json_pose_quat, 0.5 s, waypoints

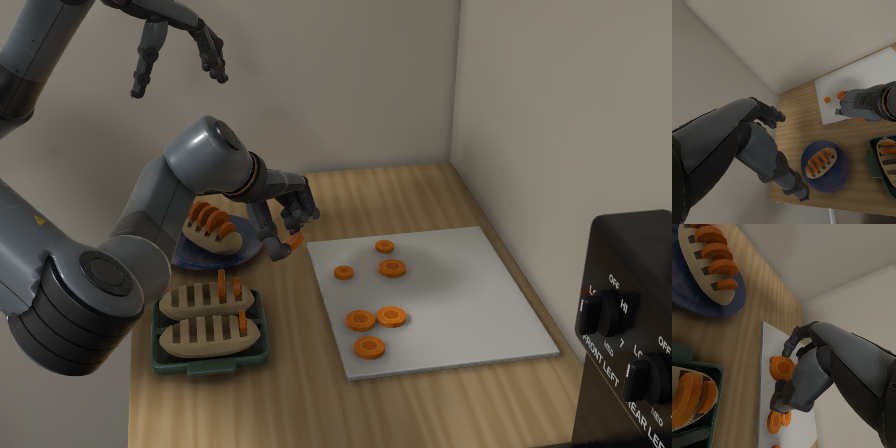R 579 -168 988, 26 -31 -92, 82 57 5, 21, tips 17 20 108, 26 71 109, 6 44 68, -13 41 60. L 505 6 1188, 0 0 -100, -100 0 0, 96, tips 17 13 122, 29 -106 123, 6 -107 125, -18 -107 121. Base. Camera 26 -1090 1637, 48 72 -50, 83 -56 0
{"right": {"position": [0.579, -0.168, 0.988], "rotation": [0.192, 0.459, 0.864, -0.075], "gripper": 0.021, "thumb": [0.017, 0.020, 0.108], "index": [0.026, 0.071, 0.109], "middle": [0.006, 0.044, 0.068], "ring": [-0.013, 0.041, 0.060]}, "left": {"position": [0.505, 0.006, 1.188], "rotation": [0.000, 0.707, -0.707, -0.001], "gripper": 0.096, "thumb": [0.017, 0.013, 0.122], "index": [0.029, -0.106, 0.123], "middle": [0.006, -0.107, 0.125], "ring": [-0.018, -0.107, 0.121]}, "base": [0.000, 0.000, 0.000]}

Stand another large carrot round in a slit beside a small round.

{"right": {"position": [0.498, -0.203, 0.998], "rotation": [0.442, 0.302, 0.837, -0.113], "gripper": 0.017, "thumb": [0.017, 0.022, 0.107], "index": [0.026, 0.068, 0.108], "middle": [0.006, 0.044, 0.067]}, "left": {"position": [0.505, 0.006, 1.187]}}
